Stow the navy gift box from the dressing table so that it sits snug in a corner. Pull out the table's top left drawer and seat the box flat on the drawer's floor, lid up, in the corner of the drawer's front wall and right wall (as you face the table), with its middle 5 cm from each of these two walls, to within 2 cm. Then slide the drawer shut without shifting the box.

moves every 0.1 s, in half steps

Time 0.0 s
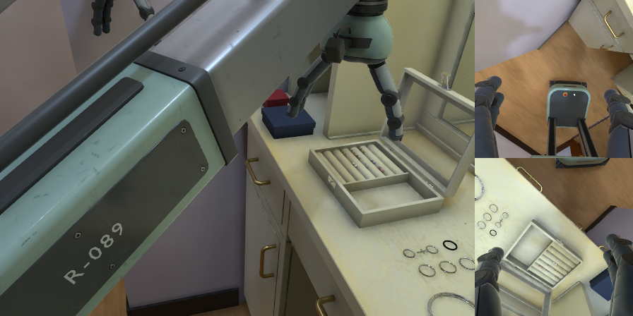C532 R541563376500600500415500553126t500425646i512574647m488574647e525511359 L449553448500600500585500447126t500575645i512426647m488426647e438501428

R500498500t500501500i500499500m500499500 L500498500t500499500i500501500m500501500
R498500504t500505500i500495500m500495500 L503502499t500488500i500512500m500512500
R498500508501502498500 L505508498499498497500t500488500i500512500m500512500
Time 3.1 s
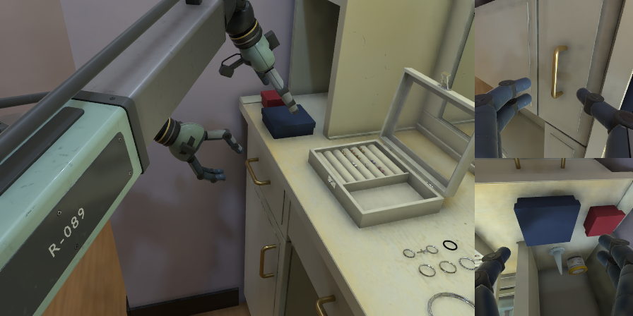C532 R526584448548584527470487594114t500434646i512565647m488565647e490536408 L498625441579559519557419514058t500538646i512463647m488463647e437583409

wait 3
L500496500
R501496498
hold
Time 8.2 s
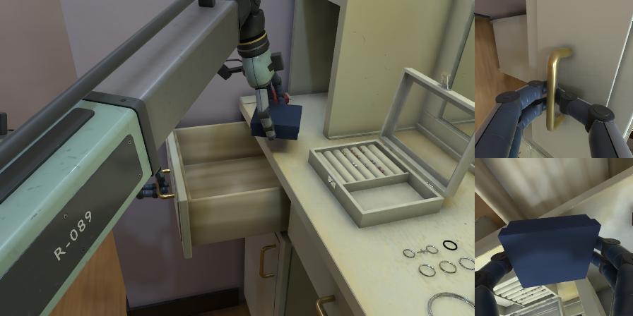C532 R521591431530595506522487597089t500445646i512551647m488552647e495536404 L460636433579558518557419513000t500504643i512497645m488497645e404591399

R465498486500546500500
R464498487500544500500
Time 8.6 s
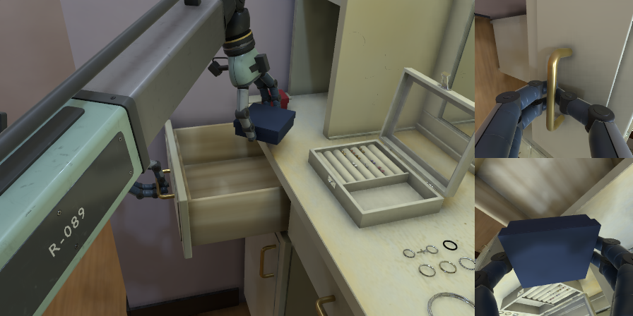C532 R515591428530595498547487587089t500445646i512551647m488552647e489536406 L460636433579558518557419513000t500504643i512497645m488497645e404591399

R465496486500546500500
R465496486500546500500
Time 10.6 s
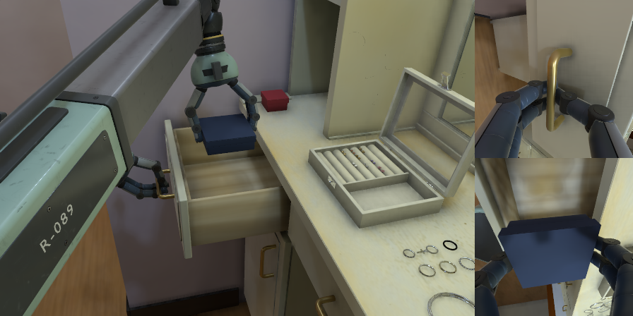C532 R498593422518595476596488525089t500445646i512551647m488552647e481538412 L460636433579558518557419513000t500504643i512497645m488497645e404591399

R510586503
R506600501
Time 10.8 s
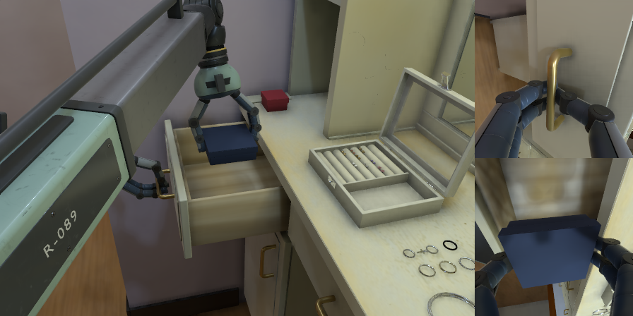C532 R499601422518595476596488524089t500445646i512551647m488552647e482544413 L460636433579558518557419513000t500504643i512497645m488497645e404591399

R501604498
R501606498
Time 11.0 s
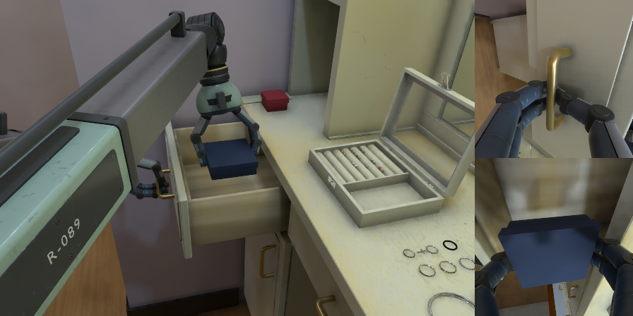C532 R499607422518595476596488524089t500445646i512551647m488552647e482552413 L460636433579558518557419513000t500504643i512497645m488497645e404591399

R499606497
R500604496
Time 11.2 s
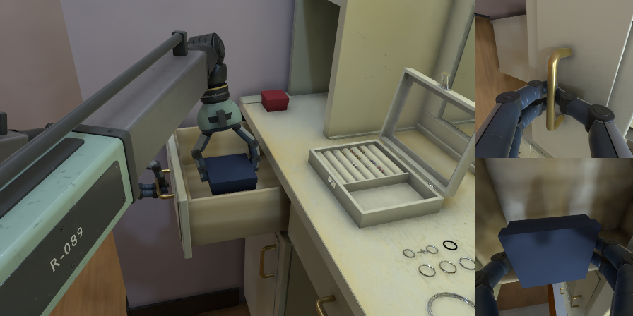C532 R499619422518595476596488524089t500445646i512551647m488552647e482560413 L460636433579558518557419513000t500504643i512497645m488497645e404591399

R501598494
R502588492
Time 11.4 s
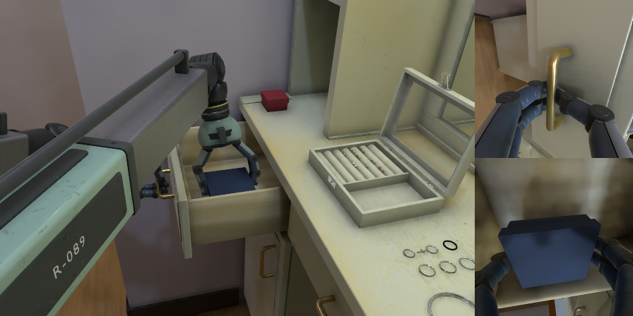C532 R499628422518595476596488524089t500445646i512551647m488552647e482568412 L460636433579558518557419513000t500504643i512497645m488497645e404591399

R502576492
R502564492
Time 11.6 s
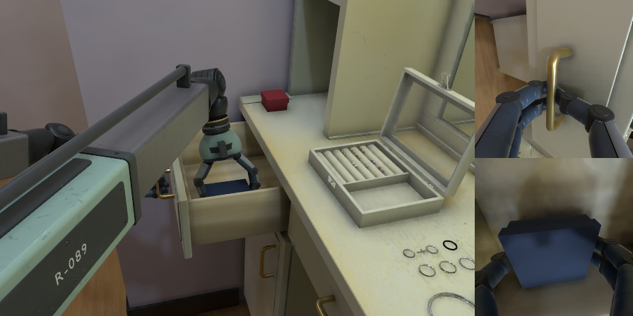C532 R499635421518595476596488524089t500445646i512551647m488552647e482574412 L460636433579558518557419513000t500503643i512497645m488497645e404591399

R501548494
R500532496t500513500i500488500m500488500
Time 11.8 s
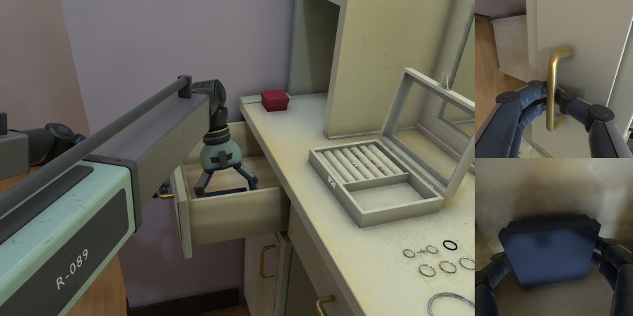C532 R500640420518595476596488524089t500445646i512551647m488552647e482579411 L460636433579558518557419513000t500503643i512497645m488497645e404591399

Rt500504500i500496500m500496500
Rt500499500i500501500m500501500
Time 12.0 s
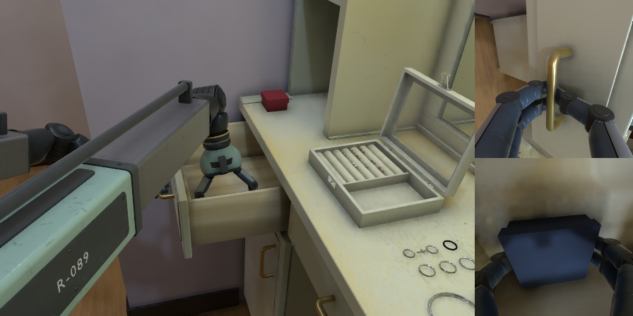C532 R500642420518595476596488524090t500444646i512551647m488552647e482580411 L460636433579558518557419513000t500503643i512497645m488497645e404591399

R500500500t500497500i500503500m500503500
Ri500503500m500503500
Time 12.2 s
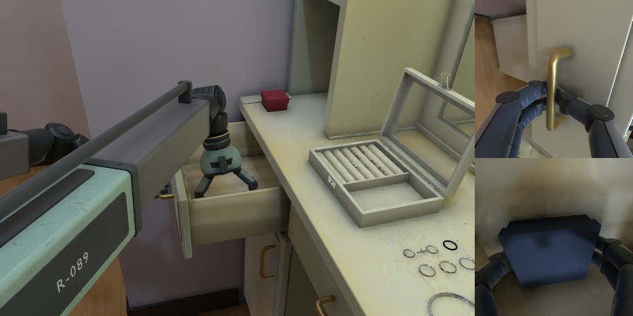C532 R500642420518595476596488524094t500442646i512554647m488554647e482580411 L460636433579558518557419513000t500503643i512497645m488497645e404591399

hold
Rt500498500
hold
Rt500494500i500505500m500505500
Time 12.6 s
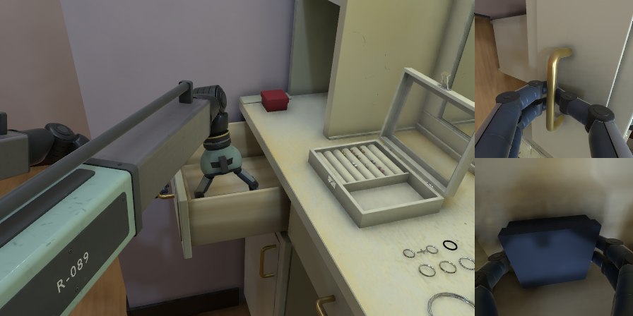C532 R500642420518595476596488524096t500442646i512555647m488555647e483580411 L460636433579558518557419513000t500503643i512497645m488497645e404591399

R500498500t500493500i500506500m500506500
R498494499t500493500i500505500
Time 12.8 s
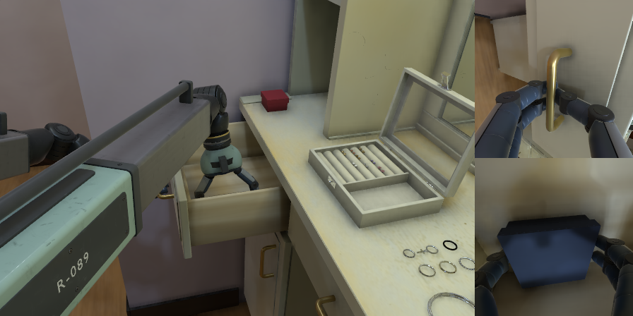C532 R500642420518595476596488524104t500438646i512558647m488559647e483580411 L460636433579558518557419513000t500503643i512497645m488497645e404591399

Ri500503500
Rt500499500
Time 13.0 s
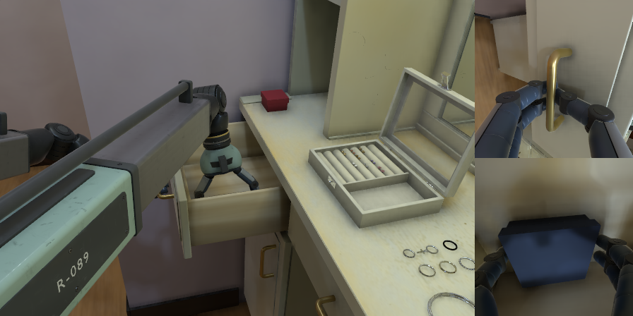C532 R499642420518595476596488524109t500434646i512560647m488561647e482580411 L460636433579558518557419513000t500503643i512497645m488497645e404591399

R502492496505502507500t500502500m500501500
R505490496509502516500t500503500
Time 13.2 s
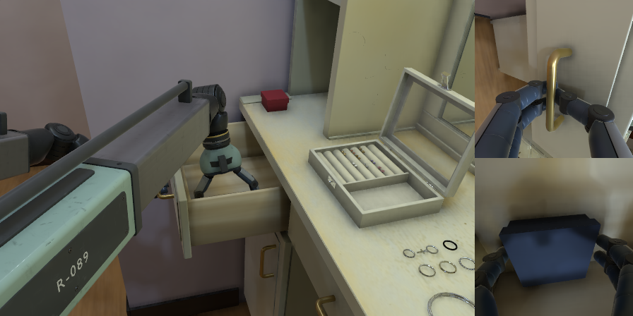C532 R499642420518595476596488524110t500434646i512561647m488561647e483579411 L460636433579558518557419513000t500503643i512497645m488497645e404591399

R506484494515502528500
R506482492517502536500
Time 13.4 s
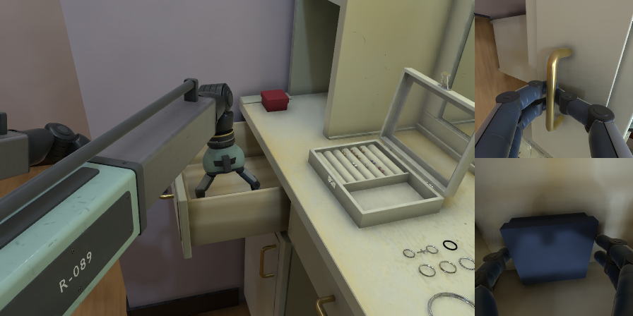C532 R500641420510597480597494523108t500437646i512561647m488561647e487578408 L460636433579558518557419513000t500503643i512497645m488497645e404591399

R505478491519502542500
R506480489520504543500
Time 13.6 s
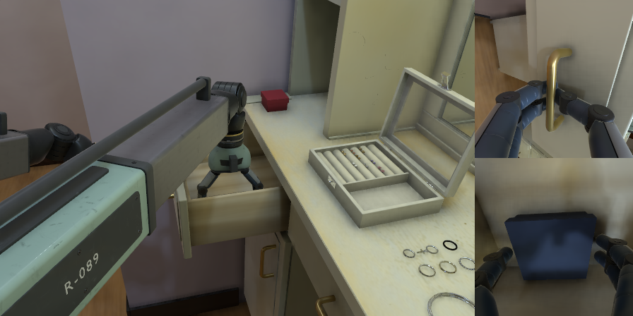C532 R500640420502599484597502522107t500437646i512561647m488561647e493576405 L460636433579558518557419513000t500503643i512497645m488497645e404591399

R505482491519502537500
R504484493515502531500t500506500i500495500m500495500
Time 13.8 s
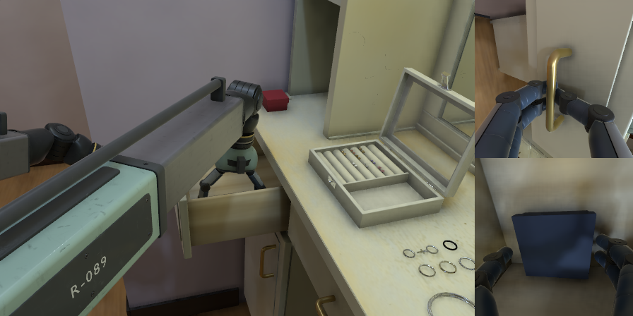C532 R500638419486599491596515522107t500437646i512561647m488561647e499574401 L460636433579558518557419513000t500503643i512497645m488497645e404591399

R500490496t500512500i500489500m500488500
R495494497503502511500i500489500
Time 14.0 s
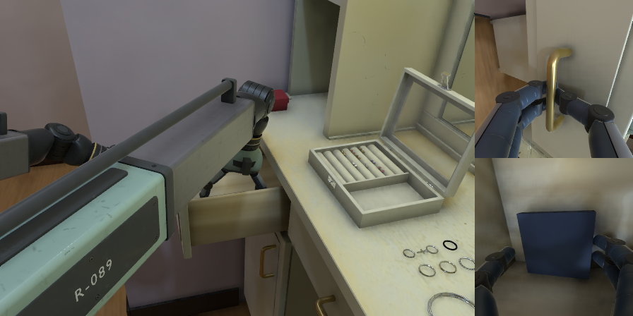C532 R500637418480598494595520522101t500440646i512558647m488559647e503574399 L460636433579558518557419513000t500503643i512497645m488497645e404591399

R490498497t500508500i500489500m500489500
R487500495i500496500m500495500
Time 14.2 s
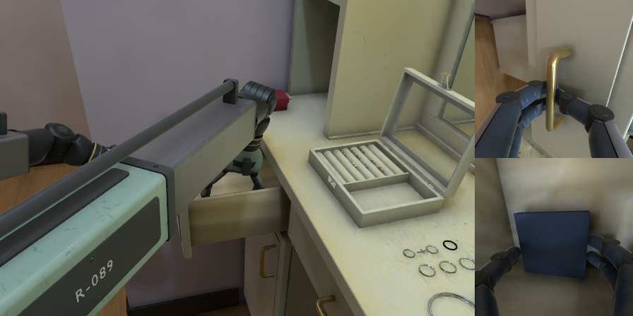C532 R499637418478597495595523522084t500449646i512550647m488550647e503574399 L460636433579558518557419513000t500503643i512497645m488497645e404591399

R486500497499500502500t500504500i500496500m500496500
R484500496t500496500i500498500
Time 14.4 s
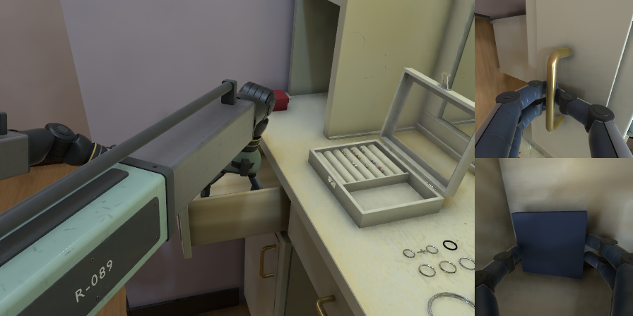C532 R498637418477597495595523522080t500450646i512548647m488547647e502574398 L460636433579558518557419513000t500503643i512497645m488497645e404591399

R484500496499500502500t500503500i500493500m500493500
R484500496501500503500i500498500m500499500
